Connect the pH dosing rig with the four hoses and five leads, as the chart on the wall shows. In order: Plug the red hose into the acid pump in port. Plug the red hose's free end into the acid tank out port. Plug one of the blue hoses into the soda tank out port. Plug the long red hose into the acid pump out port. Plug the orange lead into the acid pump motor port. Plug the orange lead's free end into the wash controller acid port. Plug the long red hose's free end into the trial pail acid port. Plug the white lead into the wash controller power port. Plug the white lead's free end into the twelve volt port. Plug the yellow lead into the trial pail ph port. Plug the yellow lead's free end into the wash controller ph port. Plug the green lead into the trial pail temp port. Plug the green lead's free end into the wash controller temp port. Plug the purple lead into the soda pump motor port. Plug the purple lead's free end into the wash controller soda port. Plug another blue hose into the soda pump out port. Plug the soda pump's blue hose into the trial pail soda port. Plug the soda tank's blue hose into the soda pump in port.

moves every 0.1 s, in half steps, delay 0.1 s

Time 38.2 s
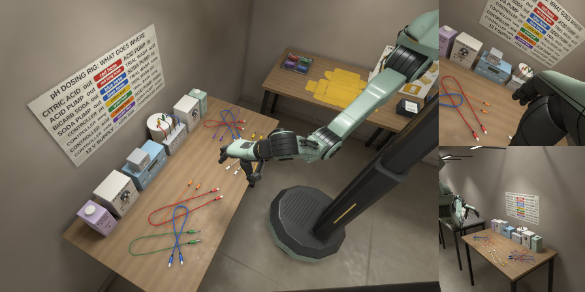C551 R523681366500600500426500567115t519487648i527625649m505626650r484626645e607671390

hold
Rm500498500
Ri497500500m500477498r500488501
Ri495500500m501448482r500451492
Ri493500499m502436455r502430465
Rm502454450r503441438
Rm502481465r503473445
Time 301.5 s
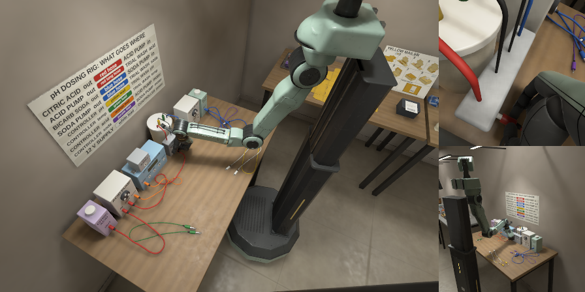C551 R451770452462589473542542580002t523541628i524569632m508554576r487551568e548711433

Rt501506498i502492496r500500499
Rt501511495i502488493m500499501r500500501
Rt502517492i504482489
R496500500t503521489i505480486r499500500
R490500503m500500499r500500499
R485498507t503521489i505479486
R482496508m500501499
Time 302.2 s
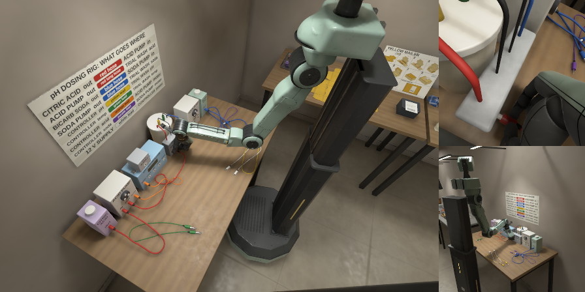C551 R450770453462589473542542580000t523541628i524567631m508553577r486551568e548711433

R483496506
R480496508
R475494510
R471494510
R471494508
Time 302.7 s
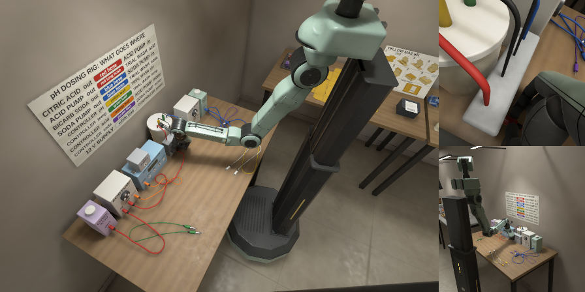C551 R448770454463589473543542580000t521542628i524568631m508554576r487551568e544710433

R469490510
R469490510
hold
hold
R490496503t505516492i504483489
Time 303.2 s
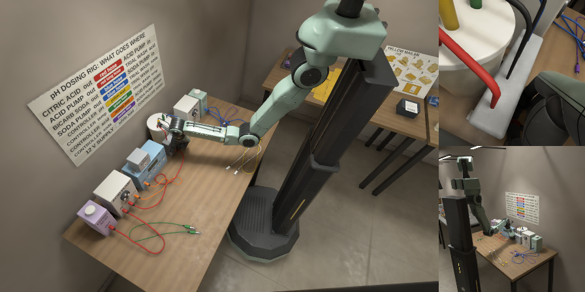C551 R447770454463589473543542580000t519542628i524568632m508554576r487551568e543709434

R505500498t501505498i501494497
R506502496t499500500i500501500
Rt499499500
R503502497i500501500
Rt500499500i500501500
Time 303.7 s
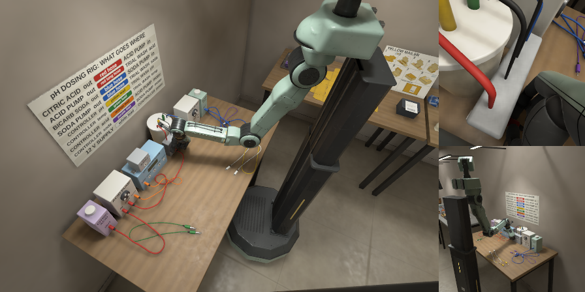C551 R447770454462589474542542580002t519541628i524570632m508554576r487551568e545710433

Rt500497500i500503500
Rt501492501i499508499m500499504r500499503
Rt502490501i499510498m500498508r500498507
Rt502495500i499505499m500498509r500497508
Rt502500500m500500508r500499507
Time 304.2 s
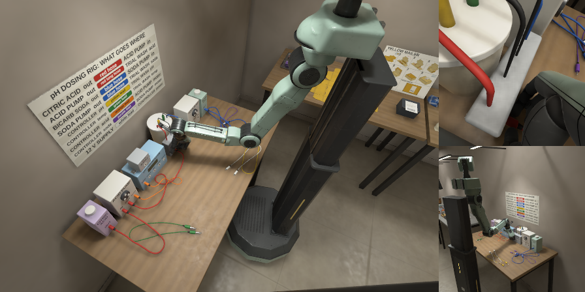C551 R448770454462589473542542580013t520533629i523577631m508553580r487550571e545710433

Rt501503500m500500506r500499505
Rr500500503
hold
Rr500500501
R502498501
R510488502
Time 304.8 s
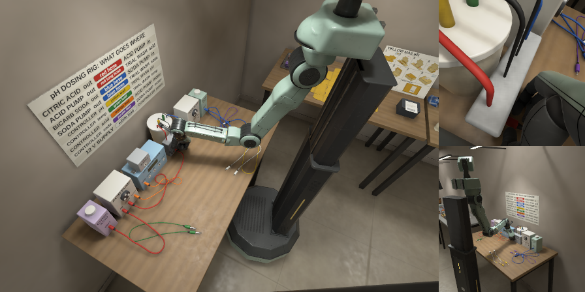C551 R448770454462589473542542580012t522534629i523579631m508552589r487548579e545710433

R521476501
R536464501
R548460499
R544466497498498499500
R538474501498496499500
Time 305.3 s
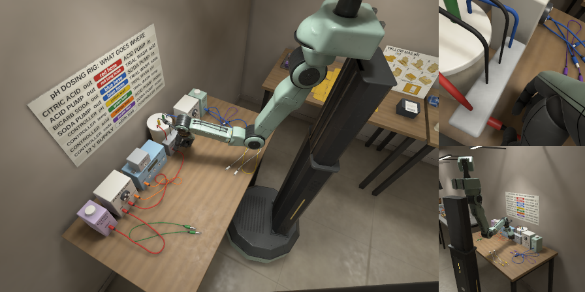C551 R455762454462589474542542580012t522535629i523579631m508552589r487548580e552713433

R537484520497490497500
R544490542496482494500
R557492564493472491500
R572492582492464488500
R583492586495462492500
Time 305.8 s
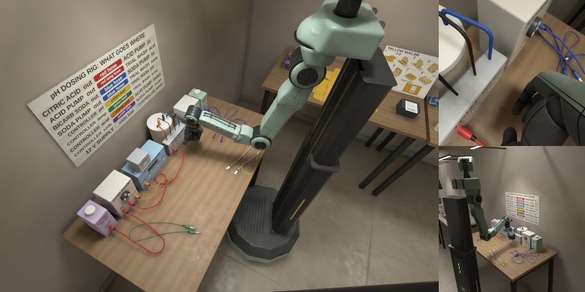C551 R470758464472589463530544585012t522534629i523579631m508552589r487548580e562715436

R589492582498466495500
R598494575501472498500
R599494571502476501500
R600494565503478503500
R597494560503480503500
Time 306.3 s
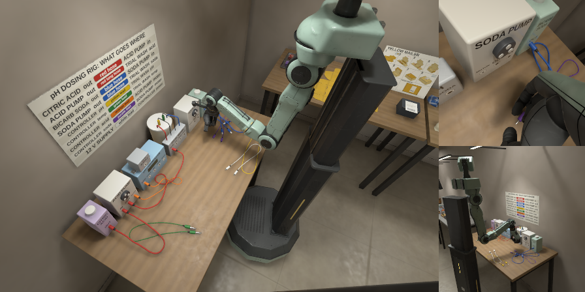C551 R494756484485588456507546589012t522534629i523579631m508552589r487548580e572716436

R597496555504484506500
R594498552504486506500
R593500548507488505500
R593502543509488505500
R594502539511490506500
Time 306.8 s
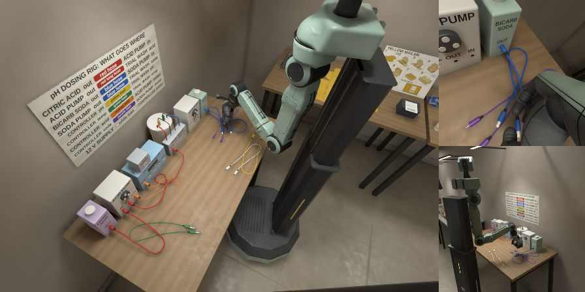C551 R523755501487589457489542590012t522534629i523579631m508552589r487548580e582717428

R594506533515494506500
R591508525518496504500
R589510518519498505500
R585514513521500506500
R581516507523502507500
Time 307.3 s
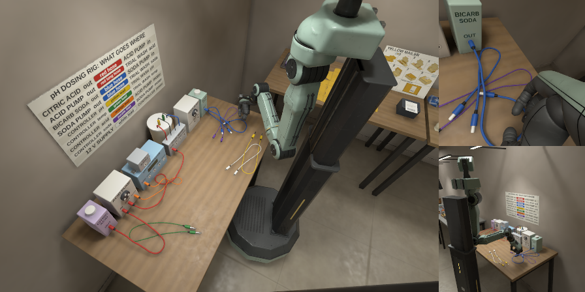C551 R546756509483593467482530594012t522534629i523579631m508552589r487548580e584716418

R578516503522502504500
R575516505522504504500
R554512503516502504500
R523506500506502500500
R504502501
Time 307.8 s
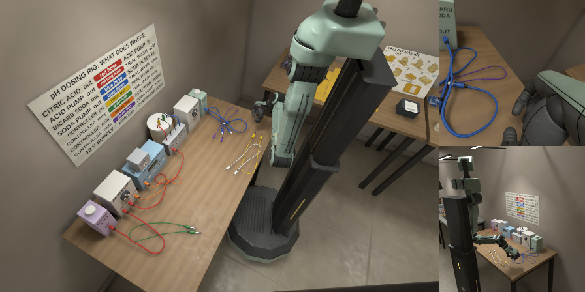C551 R566760511477596486483510598012t522534629i523579631m508552589r487548580e578714406

R499500502501500498500
hold
hold
B498500502
B492500507
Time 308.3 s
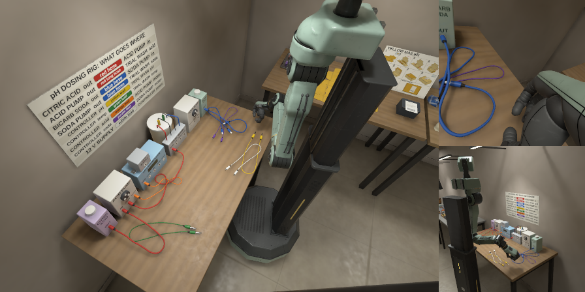C551 R567760511478597487483509598012t522534629i523579631m508552589r487548580e578714405

R500500500 B484500516
B475499524
B467499532
B460499537
R501500498 B454498543
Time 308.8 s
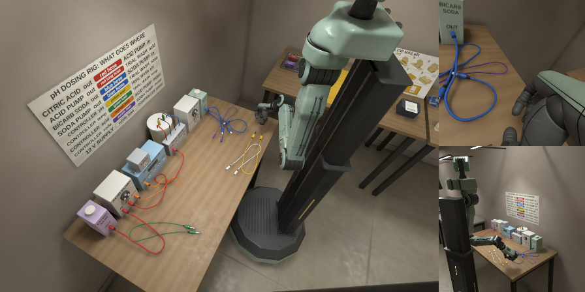C551 R573760505479597485473509596012t522534629i523579631m508552589r487548580e595714401

B448498549
B444497552
B442497556
B441497557
B440497556
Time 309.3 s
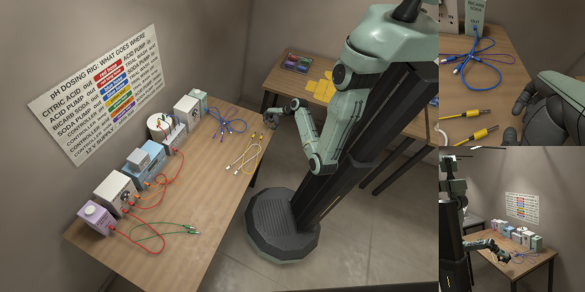C551 R587760496482597481456509589012t522534629i523579631m508552589r487548580e624714398

B441497556
B443497555
B446497551
B451498546
B457498540
